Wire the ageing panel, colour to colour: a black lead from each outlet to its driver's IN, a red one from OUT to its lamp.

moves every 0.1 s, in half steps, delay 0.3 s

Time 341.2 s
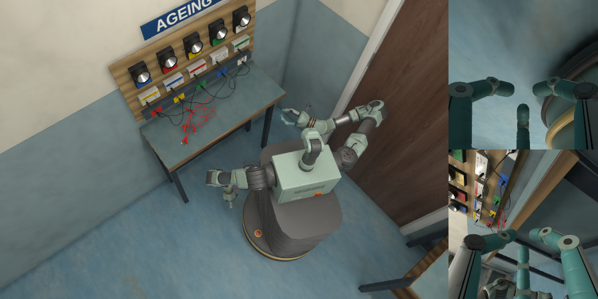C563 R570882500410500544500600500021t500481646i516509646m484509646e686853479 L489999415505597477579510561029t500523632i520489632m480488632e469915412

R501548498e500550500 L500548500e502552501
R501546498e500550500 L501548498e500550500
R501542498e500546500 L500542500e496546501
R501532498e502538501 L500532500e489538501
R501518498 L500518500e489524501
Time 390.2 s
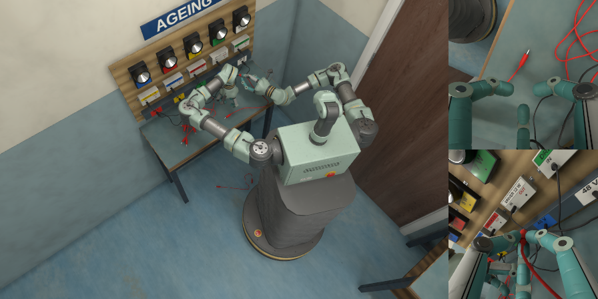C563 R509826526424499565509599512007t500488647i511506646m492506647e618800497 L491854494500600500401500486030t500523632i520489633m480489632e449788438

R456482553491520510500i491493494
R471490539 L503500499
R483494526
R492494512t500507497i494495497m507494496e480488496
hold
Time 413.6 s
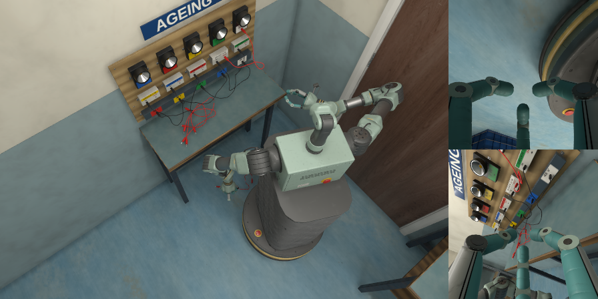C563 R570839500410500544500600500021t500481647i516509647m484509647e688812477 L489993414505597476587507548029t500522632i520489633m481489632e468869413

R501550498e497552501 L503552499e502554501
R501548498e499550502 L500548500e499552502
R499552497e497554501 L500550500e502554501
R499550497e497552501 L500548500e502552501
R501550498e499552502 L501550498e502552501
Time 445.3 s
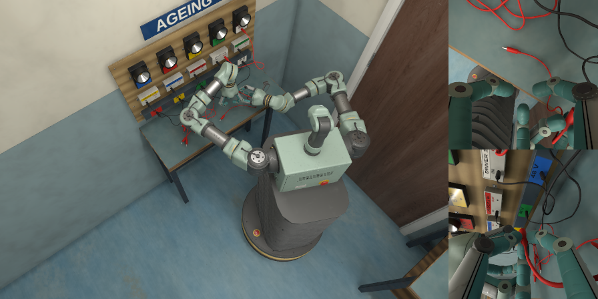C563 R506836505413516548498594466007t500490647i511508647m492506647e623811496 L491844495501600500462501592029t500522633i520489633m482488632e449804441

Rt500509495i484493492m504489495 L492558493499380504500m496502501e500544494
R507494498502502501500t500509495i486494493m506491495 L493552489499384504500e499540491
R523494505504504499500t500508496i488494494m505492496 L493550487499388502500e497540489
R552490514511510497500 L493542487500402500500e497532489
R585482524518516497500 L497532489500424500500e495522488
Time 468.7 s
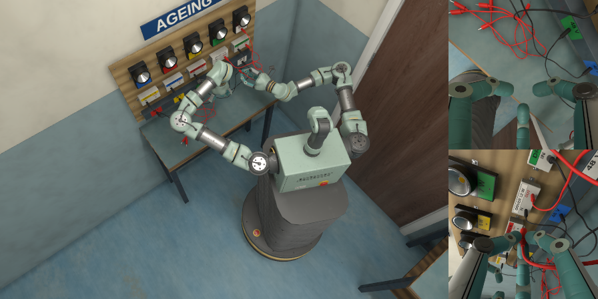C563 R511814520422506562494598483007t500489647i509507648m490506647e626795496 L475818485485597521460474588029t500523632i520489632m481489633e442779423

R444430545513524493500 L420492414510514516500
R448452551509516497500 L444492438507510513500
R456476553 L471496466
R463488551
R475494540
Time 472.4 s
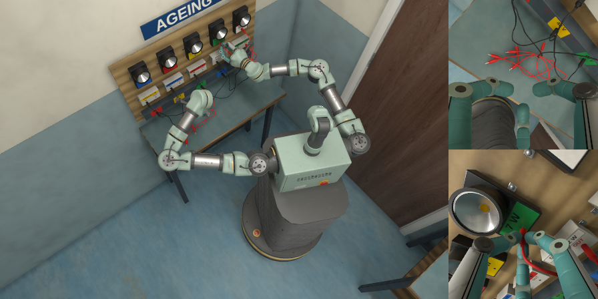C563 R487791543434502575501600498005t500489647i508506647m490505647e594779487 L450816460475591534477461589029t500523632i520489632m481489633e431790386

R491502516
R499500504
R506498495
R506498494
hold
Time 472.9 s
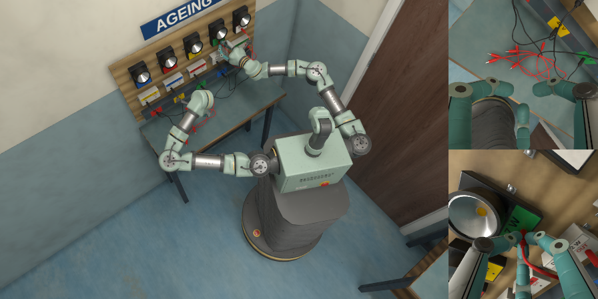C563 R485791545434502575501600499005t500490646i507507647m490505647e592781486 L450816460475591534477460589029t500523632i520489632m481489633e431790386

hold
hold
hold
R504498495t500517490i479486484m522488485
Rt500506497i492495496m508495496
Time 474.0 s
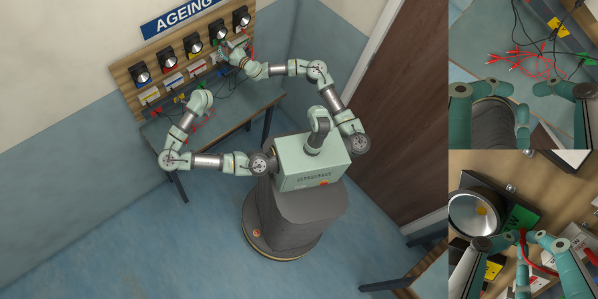C563 R486791544434502575501600498010t500486647i510507648m488506648e593780487 L450816460475591534477461589029t500523632i520489632m481489633e431790386

Rt500499500i503500500
hold
hold
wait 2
R506496494
R511496487t500498501i501500500m499501500
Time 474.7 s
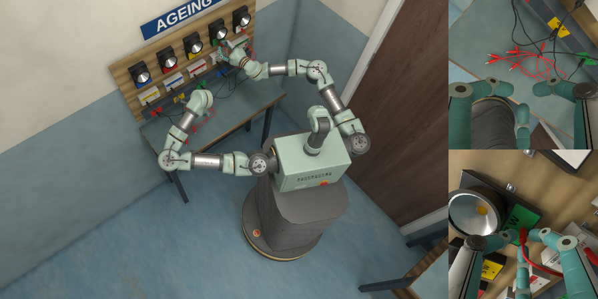C563 R486791544434502575501600498019t500482646i515509647m485509647e593780487 L450816460475591534477461589029t500523632i520489632m481489633e431790386

R524496470
R536498453t500499500 L504496499
R551498432 L513498504501496498500
R562498417 L526500512499490496500
R572496405e557482512 L550506528499480489500
R576496398e556482509 L574512544497470482500
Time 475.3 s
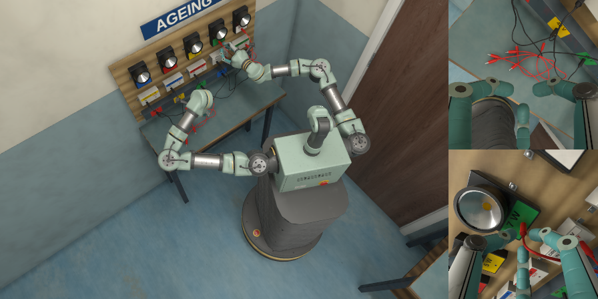C563 R491791538434502575501600498021t500481647i516509647m484509647e599778489 L450816461475591533476461589029t500523632i520489632m481489633e431790386

R580500399e552486508 L598520560496460478500
R580506406499498502500e548498509 L614524569495452475500
R581522423497498503500 L623526576496446474500
R583542444496496507500 L627528577496444474500
R584570474493496508500 L623534576493444475500
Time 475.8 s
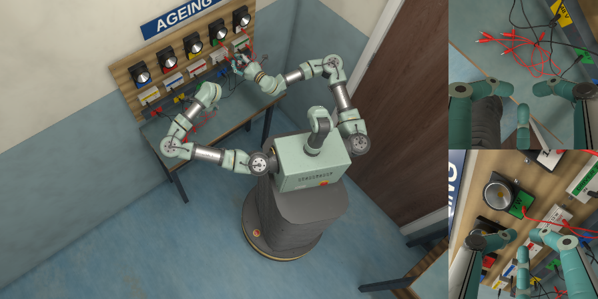C563 R506792517434502575501600498021t500481647i516509647m484509647e611775491 L465820470479594526453467582029t500523632i520489632m481489633e434783404

R585590497490494512500 L620544573493444477500
R586604514489492513500 L614558569490444478500
R586610521489492513500 L611570566490442478500
R587612523489490513500e602592503 L606580563490442480500
R585610523489490513500e602584494 L600584561489442482500
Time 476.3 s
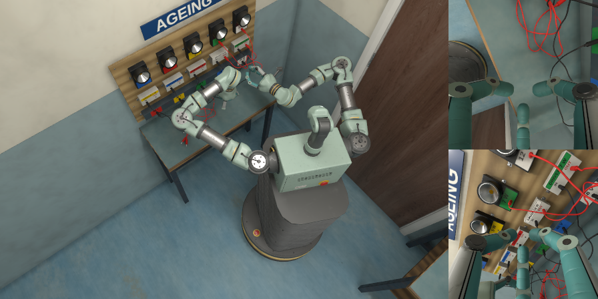C563 R523806512431502572495600493021t500481647i516509647m484509647e627789496 L491829487488598514419482556029t500523632i520489632m481489633e446784434

R579602521489492513500e597576486 L591580556490448486500e546552561
R570592516490492512500e583568484 L581572549489454488500e564564570
R553566512493494508500 L562552536492466491500
R536544507496496505500 L543536522494476494500
R518522503 L520518510
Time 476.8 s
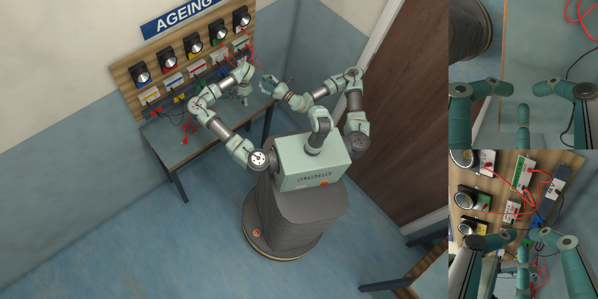C563 R539828516427500568487598485021t500481647i516509647m484509647e644804496 L511845498497600503403496523029t500523632i520489632m481489633e458795451

L508506502501494498500
hold
hold
hold
hold
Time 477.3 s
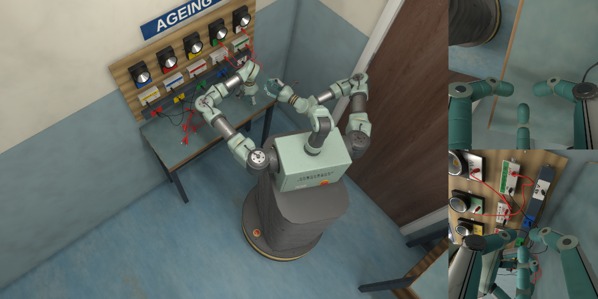C563 R545836518425500567484597482021t500481647i516509647m484509647e653811493 L518851503500600499400500509029t500523632i520489632m481489633e465802458

hold
R499496497
hold
R498496499
hold
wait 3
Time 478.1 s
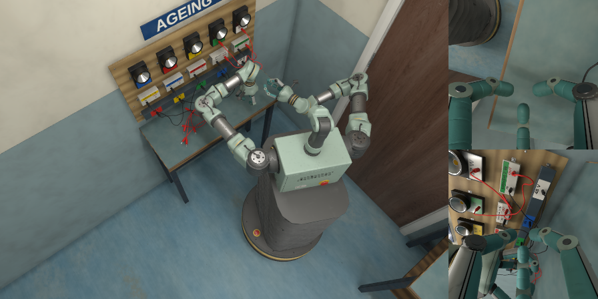C563 R545836518425500567484597482021t500481647i516509647m484509647e653811493 L518851503500600500400500509029t500523632i520489632m481489633e465802458

B498505501
B494514504
R497498495500500500500 B488525507
B483535509
B479545512
B475552514
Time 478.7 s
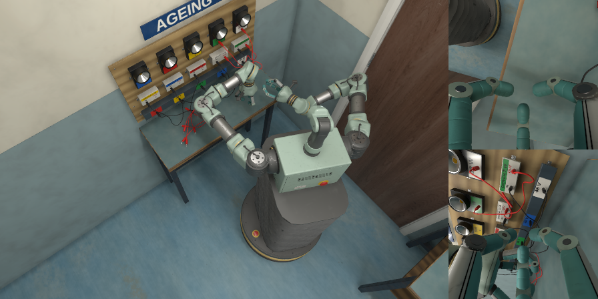C563 R541836516425500566484597482021t500481647i516509647m484509647e647811491 L514851500499600499400500508029t500523632i520489632m481489633e460802454

L498498499500500500500 B472558515
B471562516
B470564517
L499498497 B469565518
B469564517
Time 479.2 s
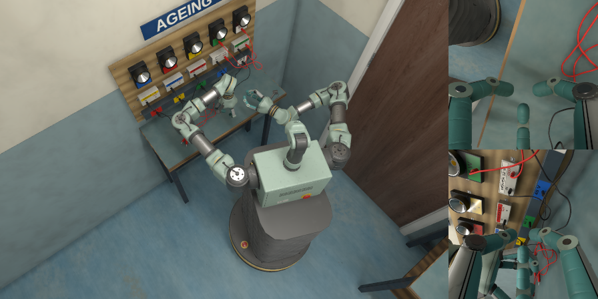C563 R510836495422500562485597481021t500481647i516509647m484509647e619811477 L484851479500600500400500503029t500523632i520489632m481489633e434802431

B471561516
B473555515
B477549513
B481541511
B485532508
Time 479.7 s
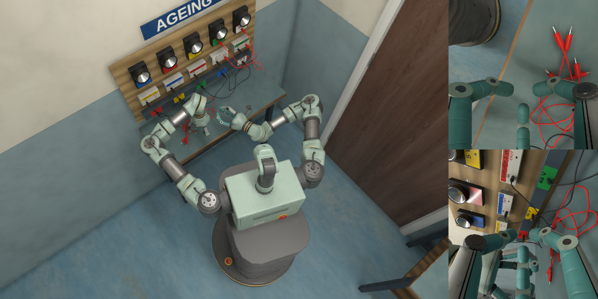C563 R475836470418500558486597481021t500481647i516509647m484509647e586811459 L450851452500600500400500497029t500523632i520489632m481489633e404802402

B489522506
B495511503
hold
hold
hold
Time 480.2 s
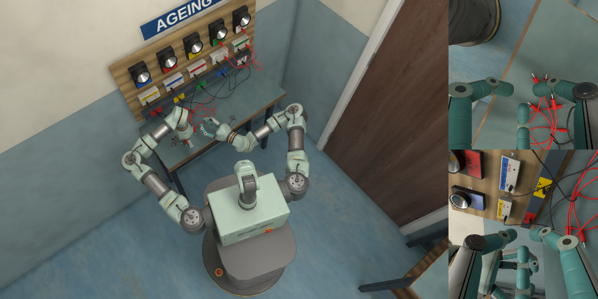C563 R460836458417500556487597480021t500481647i516509647m484509647e571811449 L435851439500600500400500495029t500523632i520489632m481489633e390802388

hold
hold
hold
hold
hold
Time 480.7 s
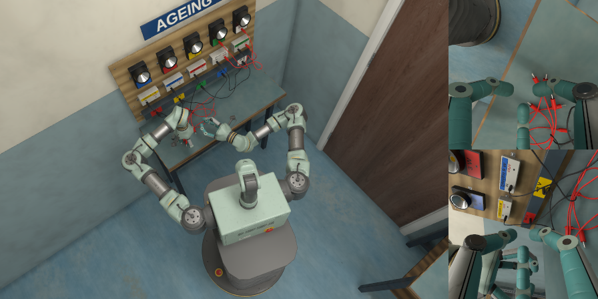C563 R461836459417500555486597480021t500481647i516509647m484509647e571811449 L436851440500600500400500495029t500523632i520489632m481489633e390802388

L501506504
L500518508500498500500
L498538520500496500500
L497552529500494500500
L497564537500494500500
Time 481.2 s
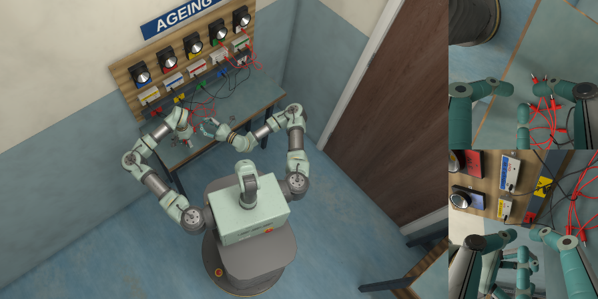C563 R461836459417500555486597480021t500481647i516509647m484509647e571811449 L436852440500600500400500495029t500523632i520489632m481489633e390803388

L497566537502494501500
L498566533502496501500
L497560529502496501500
L498552518
L499544510
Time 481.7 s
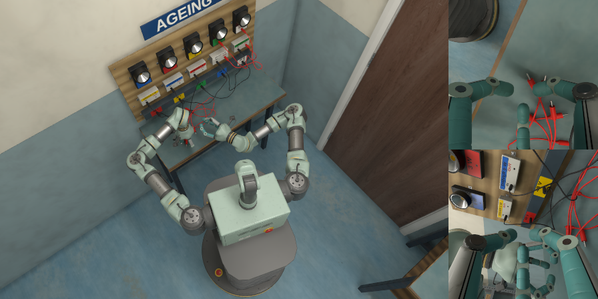C563 R461836459417500555486597480021t500481647i516509647m484509647e571811449 L435864447500600499400500491029t500523632i520489632m481489633e393809390

L499532502
L501522498t500496500i496502500m504502500
L501512498m505503500
L501506498t500496500i496502500
L501504498t500497500i496502500m505503499
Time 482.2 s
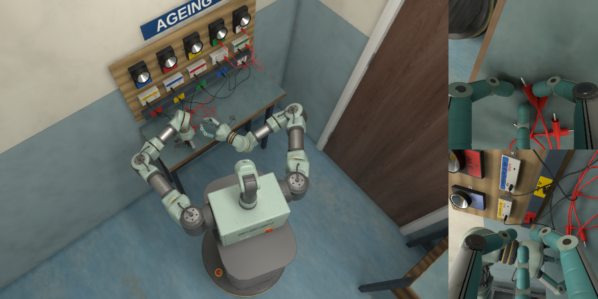C563 R461836459417500555486597480021t500481647i516509647m484509647e571811449 L435875450500600500401500489028t500522632i519489633m481489633e396817392

Lt500497500i496502500m505503499
Lt500496500i496502500
Lt500501500i496502500m499500500
Lt500501500i500501500m501500500
Lt500498499i498502498m503502498
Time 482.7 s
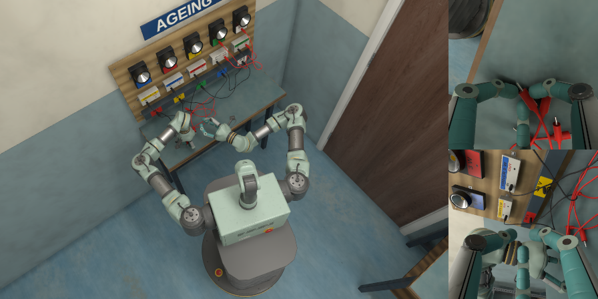C563 R461836459417500555486597480021t500481647i516509647m484509647e571811449 L435876450500600500401500489015t500517633i513492632m488493633e396817392

Lt500495497i496503496m506504496
Lt500494497i494504496m507504496
hold
Lm504504498
Lm502504498
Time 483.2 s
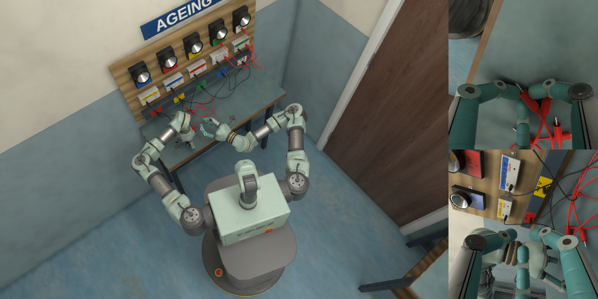C563 R461836459417500555486597480021t500481647i516509647m484509647e571811449 L435876450500600500401500490012t500516632i511493631m490494631e396817392

hold
hold
R499496491506498495500 L501492498
R495498482513498492500 L501482496
R488498465528494484500 L497466491500506500500i499503499m501504499
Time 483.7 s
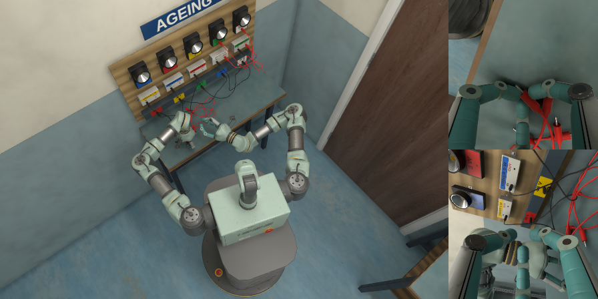C563 R461836459417500555486597480021t500481647i516509647m484509647e571811449 L435876450500600500401500490010t500516632i510493631m492494631e396817392

R482498450541492477500 L493454481500516500500t500496498i500503500m500503500
R477496440549490471500 L483450459500538500500m500503499
R475496440549490469500 L476454436500558500500
R480498450541492475500e453468504 L467462412500582500500
R486496464531496482500 L463468398500598500500
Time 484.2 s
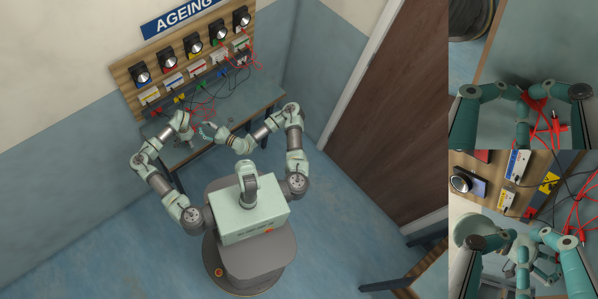C563 R458836452414499552499600500021t500481647i516509647m484509647e565809450 L434870448500600500400500498010t500516632i511494632m491494632e393813390

R494498479516498490500 L465466405500608500500
L475456425498612499500t500494497i498504498m501504498
L490438465498614499500t500494496
L506420500498614499500i497504497m502505497
L519406533500614500500t500494496
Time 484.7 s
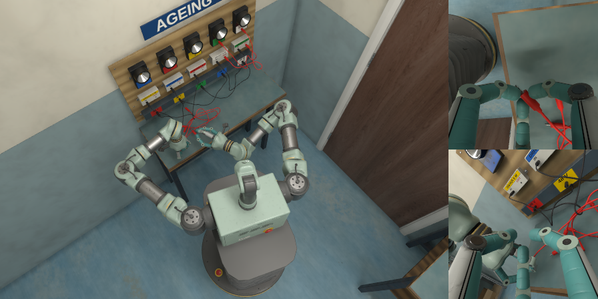C563 R455836444413500548511597521021t500481647i516509647m484509647e558805450 L427864431500600501417500556010t500516632i511494632m491494631e382807378

L529404555499614502500i498504498
L534412572499614502500m502504498
L539428582500612500500
L541450584500604500500
L540468580500592500500
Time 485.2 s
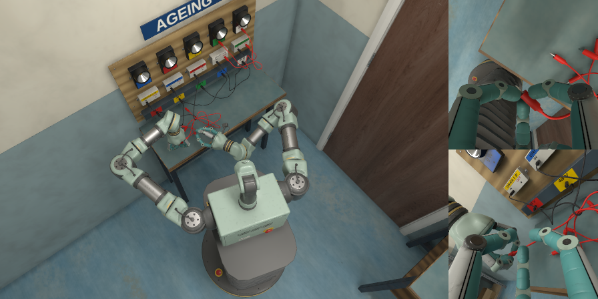C563 R455836444412500548512597521021t500481647i516509647m484509647e558804450 L430845436500600500495500600010t500516632i510494631m491495631e386788381

L533482563502570501500
L524488545502548501500
L512492523503526499500
hold
hold
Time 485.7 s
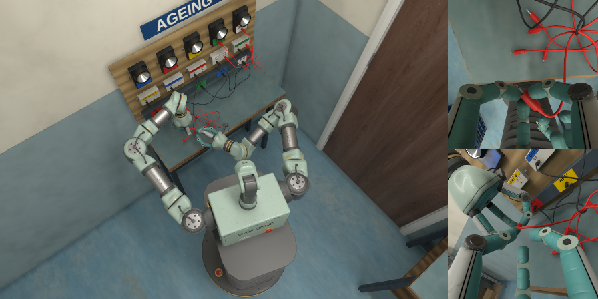C563 R455836445412500548512597521021t500481647i516509647m484509647e558804450 L437838451500600499554501584010t500516632i510494631m491495631e399780392

Li499505499m501504499
hold
hold
hold
hold
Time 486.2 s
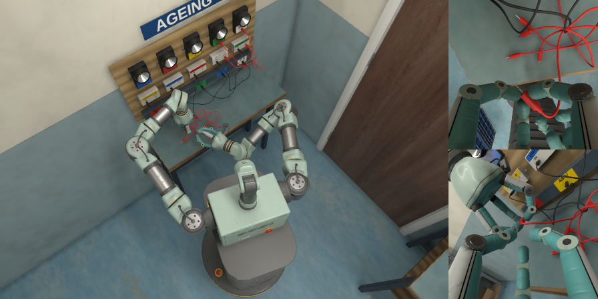C563 R455836444412500548512597521021t500481647i516509647m484509647e558804450 L437837453500600500559500581010t500516632i510494631m491495631e400780393

R492494506502502488500
R481488513501502475500
R466480523502504459500
R456478528500504452500
R454482525501504458500
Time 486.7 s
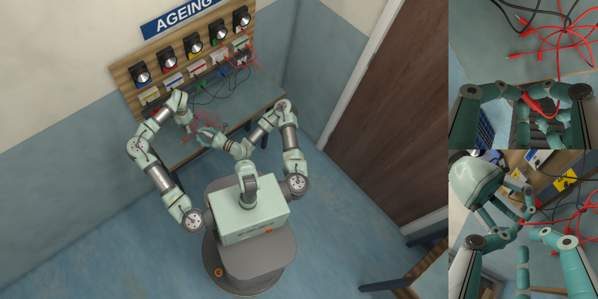C563 R454836445413503549515597521021t500481647i516509647m484509647e558804450 L437838453500600500558500581010t500516632i511494632m491495631e400780393

R457488522500504473500t500504500i495497500m504498500
R468498515500502485500t500505500m505497500
R477500512t500505500i495497500
R488500505t500505500i495497500m505497500 L504498499t500494497i494503496m506504496
Rt500499500i495497500m505497500
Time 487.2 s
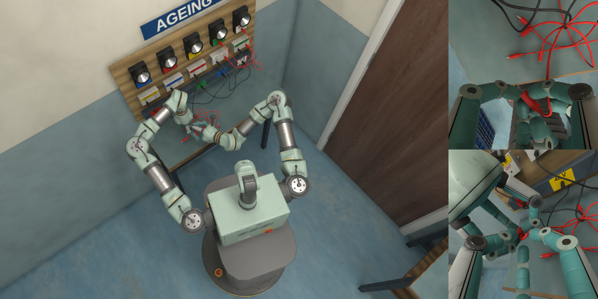C563 R445834451418525551541589521018t500483647i515508647m485509647e548781447 L437838453500600500558500581010t500516632i511494632m491495632e400780393

Rt500499500i495497500m505497500
Rt500505498i495497497m505497497
Rt500510496i491495494m508495494
Rt500512495i487493492m511493492
hold
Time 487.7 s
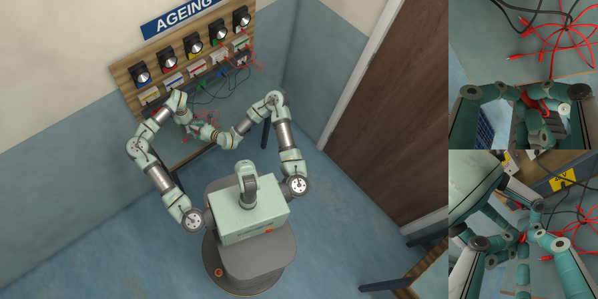C563 R443834452419527552543588521009t500485647i510506648m491506648e545779446 L437838453500600500558500581009t500515632i510493632m492494631e400780393

hold
Lt500495498i496504497m504503497
Lt500500499i502501499m498500499
Lt500505500i508497501m491496501
Lt500507500i510496501m489495501
Lt500508501i510496501m490495501
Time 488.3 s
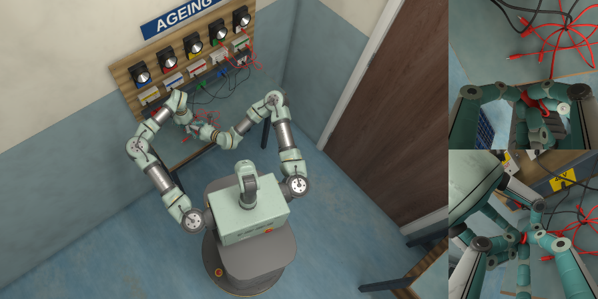C563 R443834452419527551543588521007t500488646i509506647m491506646e544779446 L437838453500600500558500581010t500515632i510492632m491494632e400780392

Lt500507501i507497501m495497501
Lt500507501i502499500m498499500
hold
Lt500506502i499501500
hold
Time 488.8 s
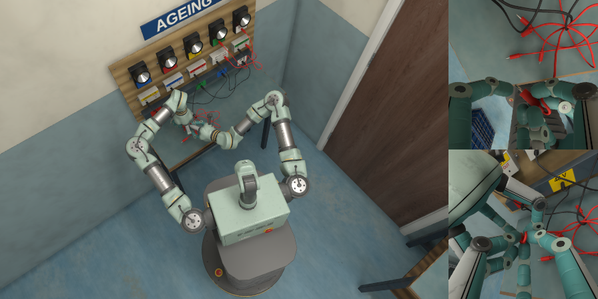C563 R443834452419527552543588521007t500488646i510506647m492507646e545779446 L437838453500600500558500581029t500521631i521488633m480488633e400780392

L504494499t500506503
L497492501
L492484504
L487474502
L491460495499498502500
Rt500507497i492495495m507494496 L499448483499494502500t500498500
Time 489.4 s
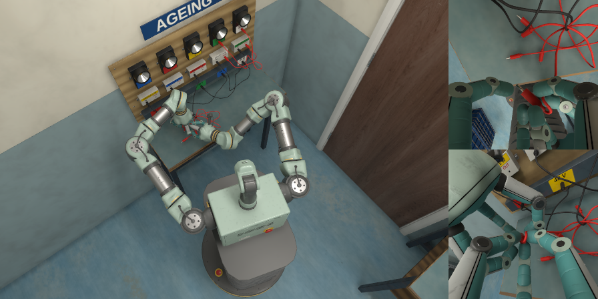C563 R443834452419527552543588521007t500488646i510506647m492507646e545779446 L436837453501600500558500581031t500525633i520489633m480488632e400780392

R503498499 L507452471500478500500t500496499
L508470463500456500500t500496499
L499498464500430500500
L486520472500410500500
L473534487500398500500
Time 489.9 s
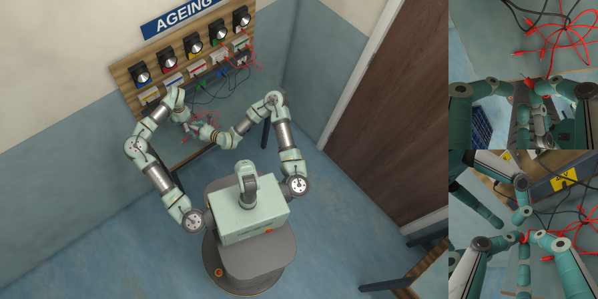C563 R443834452418527551542588521007t500487647i509506647m491507646e544779446 L435829451500600500553500585031t500525633i520489633m480488632e400775390

L463540499500394500500
L457542512500392500500e482552503
L452546520500392500500
Ri491494495m508493495 L451548531500390500500m500503500
Rt500508496i489493494m510492494 L454550532499390502500
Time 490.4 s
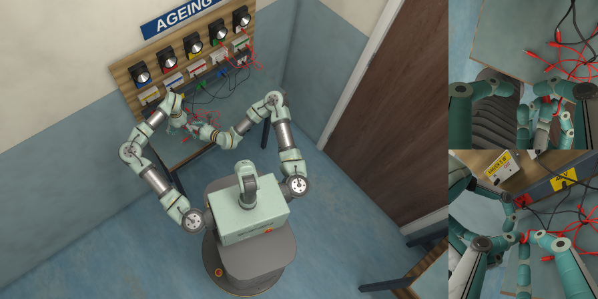C563 R443834452418527551542588521007t500488647i509506647m491507647e544780446 L431834447500600500488500599031t500523633i520489633m480487632e394780387

Rt500509496i488492493m511492493 L464548528497390501500m497503501
R498492493502500501500t500508496m511491493 L474550517497394501500m495503501
R501492503501502503500t500506497i492495495m506495496 L481544507499408502500m496502501
R502490513500506508500 L487532500499430502500m496502501
R504486535497514516500 L492518498499456502500m499500500
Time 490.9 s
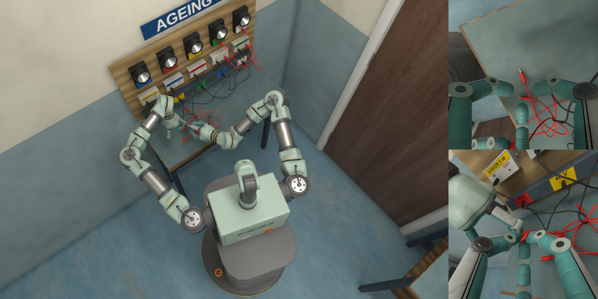C563 R443834452418527551542588521003t500489647i507505646m493506646e544780446 L420846453501600500416501555029t500523633i520489633m482489632e391792388

R506478563494522525500 L497506497500478500500m501498500
R505468590491530535500e515546511
R507460611489538543500e513558512 L503498499500498500500
R505456619489542547500e503556509
R502456620490542545500e489562507 L503496499
